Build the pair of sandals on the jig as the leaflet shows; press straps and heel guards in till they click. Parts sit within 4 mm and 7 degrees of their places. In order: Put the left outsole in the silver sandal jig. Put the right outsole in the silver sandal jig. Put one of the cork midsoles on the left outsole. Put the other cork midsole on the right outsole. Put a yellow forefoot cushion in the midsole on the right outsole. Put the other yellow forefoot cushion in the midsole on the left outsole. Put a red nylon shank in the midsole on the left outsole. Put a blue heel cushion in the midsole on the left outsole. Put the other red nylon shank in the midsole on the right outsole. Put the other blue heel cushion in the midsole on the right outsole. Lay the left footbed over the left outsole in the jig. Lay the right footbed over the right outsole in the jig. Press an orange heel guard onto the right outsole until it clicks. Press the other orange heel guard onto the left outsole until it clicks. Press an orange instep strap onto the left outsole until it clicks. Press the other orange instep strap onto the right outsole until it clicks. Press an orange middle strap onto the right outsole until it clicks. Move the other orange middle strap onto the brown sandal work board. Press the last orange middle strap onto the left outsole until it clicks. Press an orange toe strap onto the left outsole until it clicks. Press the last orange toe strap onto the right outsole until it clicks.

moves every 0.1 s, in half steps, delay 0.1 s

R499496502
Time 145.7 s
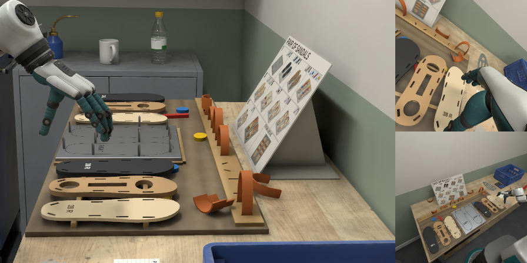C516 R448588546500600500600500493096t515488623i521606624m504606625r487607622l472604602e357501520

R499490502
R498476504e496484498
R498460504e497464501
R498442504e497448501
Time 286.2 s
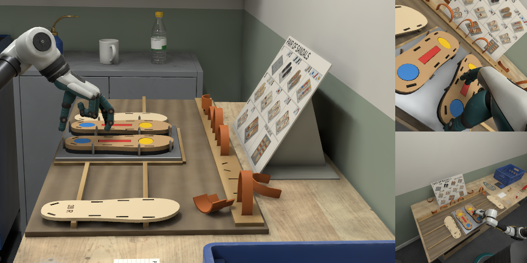C516 R438609631500600500598500519095t515493624i524604625m506601625r490540566l479540559e362601581

R514486569500456500500
R514490569501456498500i500499500
R512494568501456498500
R511494570501456498500
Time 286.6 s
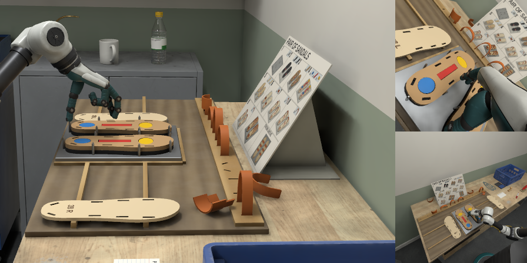C516 R441606644500600499589500546096t515491624i524603625m506602625r490540566l479540559e367600590

R512496568500458500500
R514496569502458501500
R513498566502458501500
R513498566501456498500
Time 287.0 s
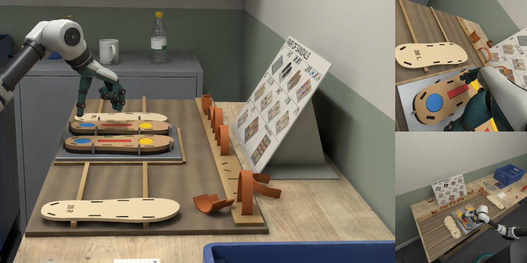C516 R444606657500600499572500570096t515491623i524602625m506602625r490540566l479540559e372598600

R512500568501456498500
R512500568501458498500
R512500568500458500500
R512500568500458500500
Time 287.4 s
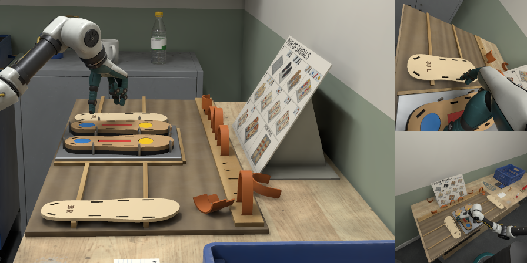C516 R446607670501600500549500587096t515491623i524602625m506602625r490540566l479540559e377594608

R511502565502458501500
R511502565503456499500
R511502565501456498500
R513502566501458498500
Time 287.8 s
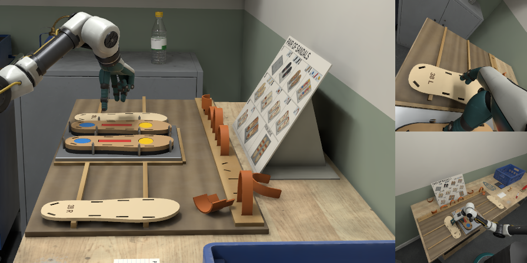C516 R449608682500600500522500597096t515491623i524602625m506602625r490540566l479540559e384587618

R509502560500462500500
R506502547500470500500
R503500530501480498500
R500498513
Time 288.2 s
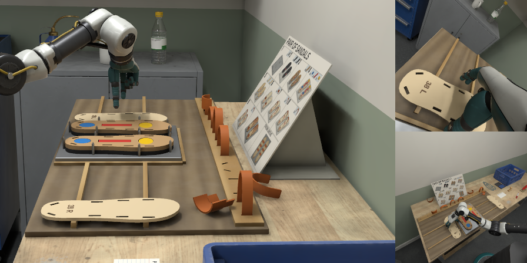C516 R451609694500600500497500600096t515491623i524602625m506602625r490540566l479540559e390577628

hold
hold
hold
hold
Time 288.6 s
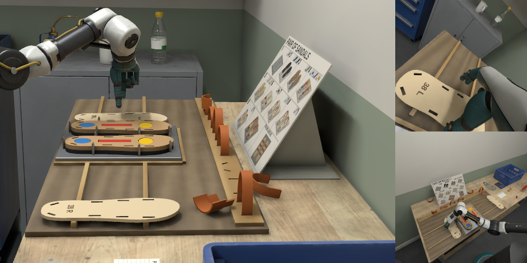C516 R452609696501600500493500600096t515491623i524602625m506602625r490540566l479540559e391576629

hold
R496496498
hold
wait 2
R496520498499500502500
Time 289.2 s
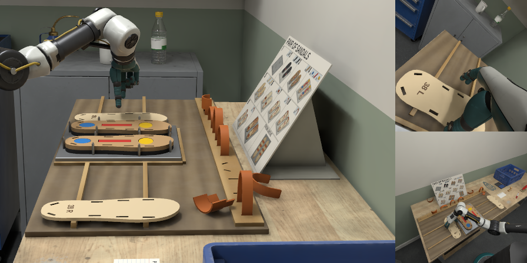C516 R452609695501600500493500600096t515491623i524602625m506602625r490540566l479540559e391576629

R496540498
R496552498
R497544501
R496534500
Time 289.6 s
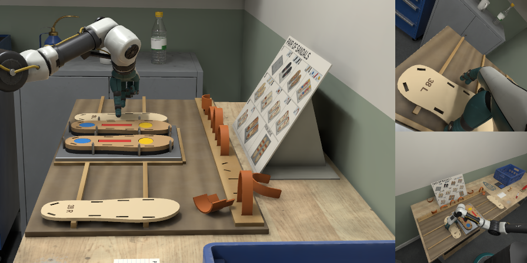C516 R452617695500600500493500600096t515491623i524602625m506602625r490540566l479540559e390577629

R496526500
hold
R497504501
hold
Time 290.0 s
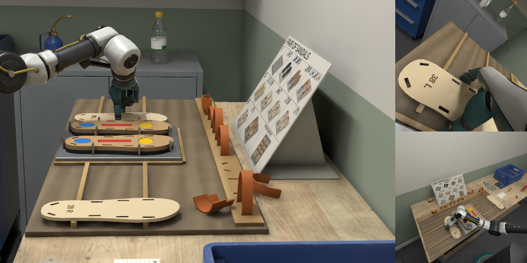C516 R451622695500600500493500600096t515491623i524602625m506602625r490540566l479540559e390577628

Rt500508501i500493500m500493500
Rt500516501i500487500m500487500
Ri500488500m500487500
Rt500505501i500500501m500498500
Rt500518502i499496502m500493500r500501498l500500498
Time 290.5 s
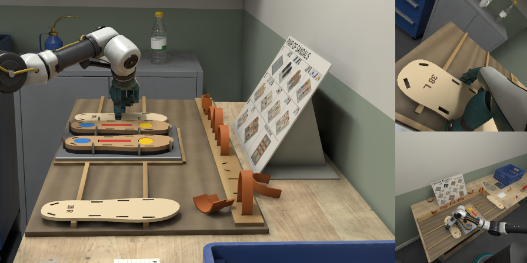C516 R452622695500600500493500600083t515497624i524594625m506596625r490540566l479540559e390577629

Rt501531501i499488502m500487500r500500497
Rt501534499i499485501m500483499r500500497l501500497
Ri499484501m500482499r500500497
Rr500500497l501501498
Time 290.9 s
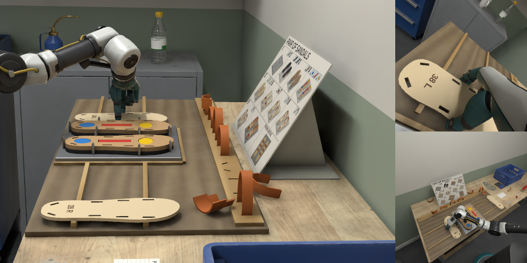C516 R452622695500600500493500600081t515500625i524595626m506597625r490540563l479540557e390577628

Rr500500497l500500498
Rr500500497l500500498
hold
R496486500r500501497l500501498
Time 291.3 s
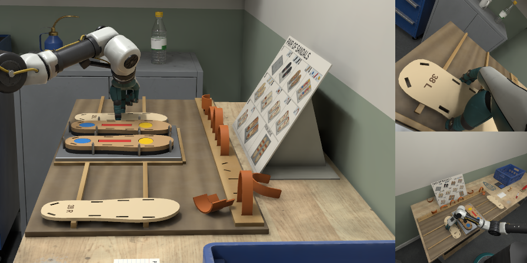C516 R452622695500600500493500600081t515500625i524595626m506597625r490540560l479540554e390577629

R496470498
R498448490
R501430470r500501499l500501498
R504428444
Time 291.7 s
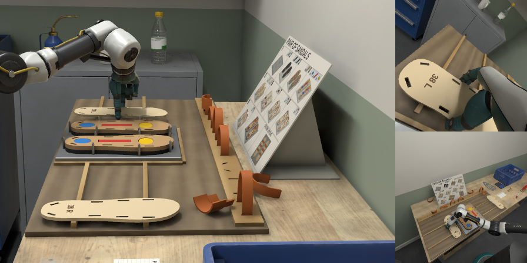C516 R452616694500600500493500600081t515500625i524595626m506597625r490541557l479541552e390577628

R505438420
R506456403r499501499
R506472394
R507488397
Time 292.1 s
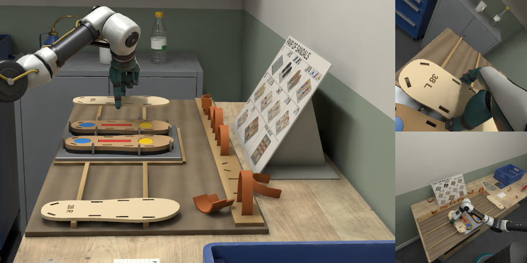C516 R453606679501600500493500600081t515500625i524595626m506597625r490542556l478542551e393581618

R506500403
R505514425
R502524454
R499524479
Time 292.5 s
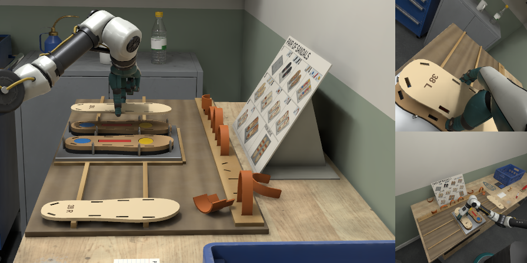C516 R455607662500600500493500600081t515500625i524595626m506597625r490542556l478542551e396583599

hold
hold
R498496499500500500500
hold
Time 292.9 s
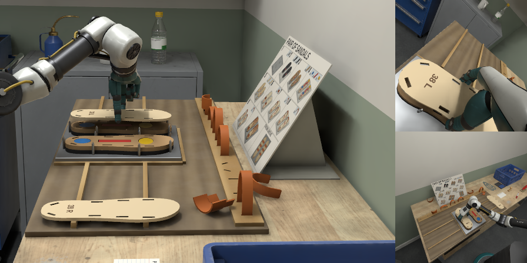C516 R455610660500600500493500600081t515500625i524595626m506597625r490542556l478542551e396584596

R498498499
R496510500499500497500t500531499r500501499
R496522500495500496500
R496530500
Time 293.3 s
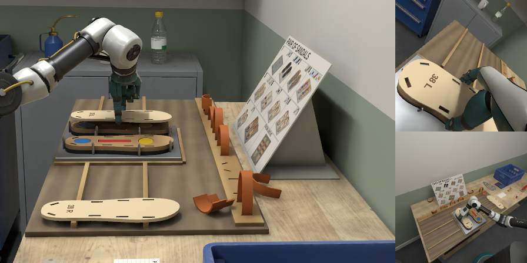C516 R455611660501600500493500600081t515500625i524595626m506597625r490543556l478542551e395584596

R496526500t500524500i500489501m500486500
R496516500t500508500i500496500m500495500
Rt500499500i500501500m500501500
Rt500497500i500503500m500503500
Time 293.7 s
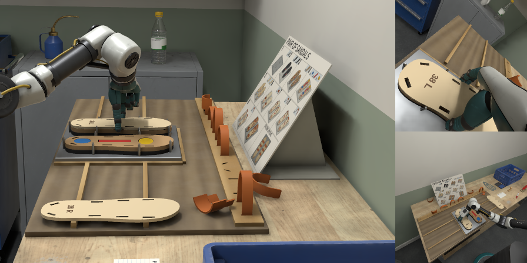C516 R455616660502600498493502600082t515499625i524595626m506598625r490543556l478542550e393586597

Rt500497501i500501501m500504500
Ri500502500
hold
hold
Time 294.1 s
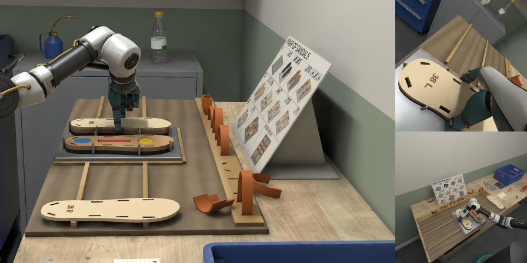C516 R455616660501600498493502600090t515496625i524599626m506602625r490543556l478542550e393586597

Rt500499500r500499502l500499501
Rt500497499i500502500r500498506l500499503
Rr500499504l501498506
Rr500497504l501499504
Rt500498500i500501500r500499505
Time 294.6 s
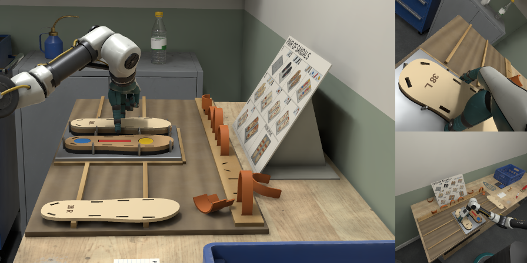C516 R455616660501600498493502600093t515493624i524601626m506602625r490541560l478540555e393586597

Rl500500502
R498486499t501499499i500501499m500501500
R497468496t500499500r500500502
R498454481501500498500t500499500l500500502
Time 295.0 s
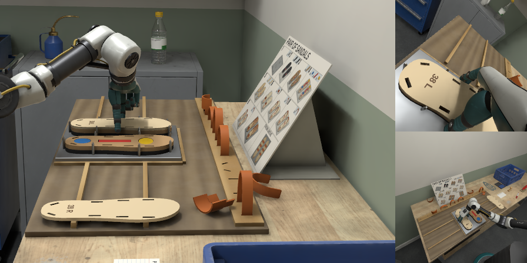C516 R455615660501600498493502600094t515492624i524601626m506602625r490540565l478540557e393586597

R499456455r500500501
R500470425503502499500
R501482401504504497500
R500492389504504497500
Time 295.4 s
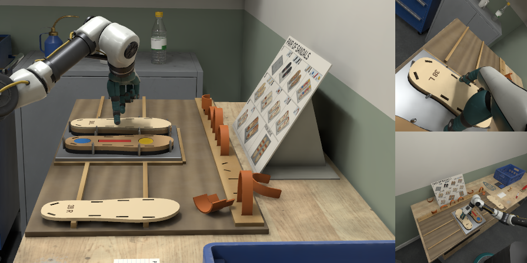C516 R456608650503600499494501600094t515491624i524598627m506603625r490540566l478540559e396584587

R500498389504502497500l501499501
R500502402
R500502425503502499500
R498500453
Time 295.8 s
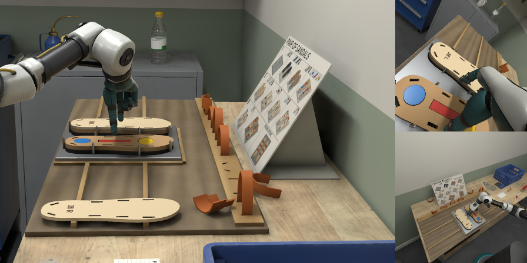C516 R456609630504600501495499600094t515491624i524598627m506603625r490540566l479539560e397573558

R499498479
hold
hold
R499498502
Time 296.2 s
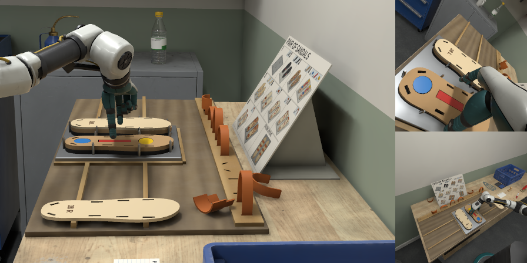C516 R457609626505600502496498600094t515491624i524598627m506603625r490540566l479539560e398566549

hold
B499499500
B498497500
B495493500
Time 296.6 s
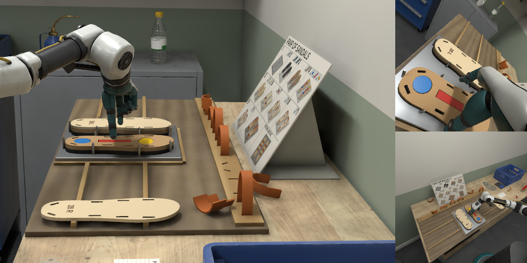C516 R457609626504600502496499600094t515491624i524598627m506603625r490540566l479539560e398566549

B492489500
B489485500
B487482500
B484479500
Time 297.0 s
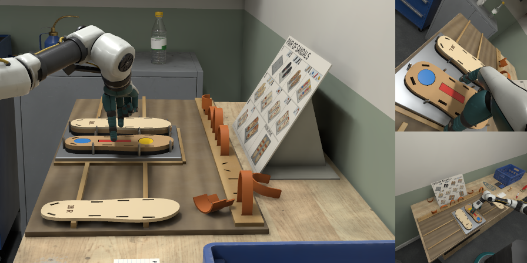C516 R458609620504600502496499600094t515491624i524598627m506603625r490540566l479539560e398566544

B482475500
B480473500
B479471500
B477468501
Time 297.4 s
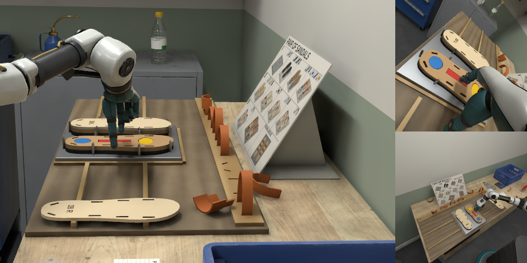C516 R459609607504600502496499600094t515491624i524598627m506603625r490540566l479539560e400566532

B476466501
B474466500
B474465500
B473464500
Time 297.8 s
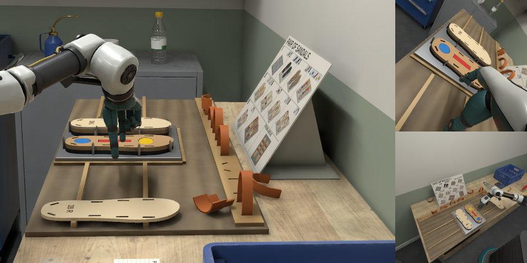C516 R462609590504600502496498600094t515491624i524598627m506603625r490540566l479539560e402566516

B474464500
B474464500
B474464500
B474465500
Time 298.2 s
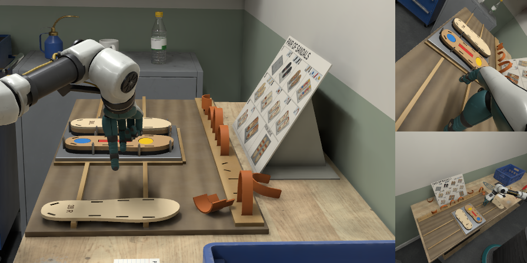C516 R464609571504600502496499600094t515491624i524598627m506603625r490540566l479539560e405566497

B476468500
B478470500
B480472500
B481474501
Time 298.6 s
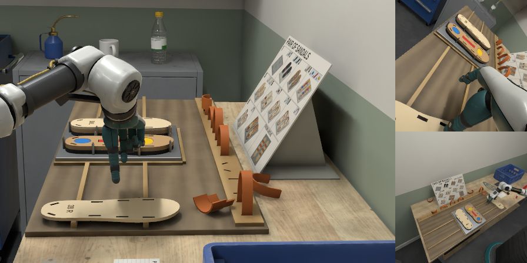C516 R466609555504600502496498600094t515491624i524598627m506603625r490540566l479539560e407566480

B483477501
B486480500
B488483500
B490487500
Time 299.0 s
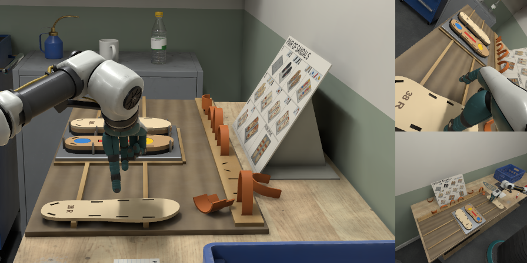C516 R468609543504600502496498600094t515491624i524598627m506603625r490540566l479539560e409566468

B493491500
B496495500
hold
hold
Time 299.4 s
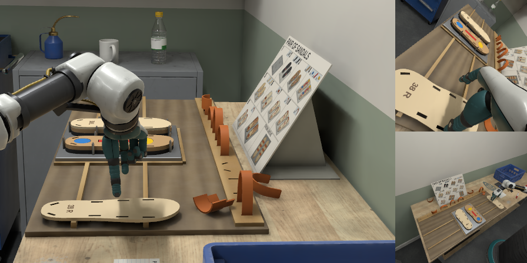C516 R468609539504600502496498600094t515491624i524598627m506603625r490540566l479539560e410567463

hold
hold
hold
hold
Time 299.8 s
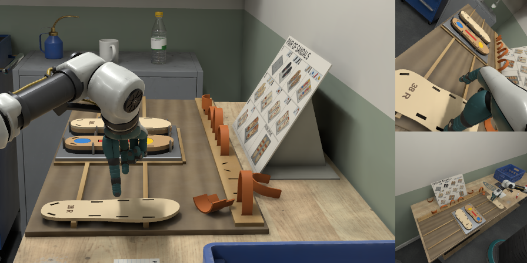C516 R468609540504600502496499600094t515491624i524598627m506603625r490540566l479539560e410566463

hold
hold
R487498494499498502500
R476500484497496505500
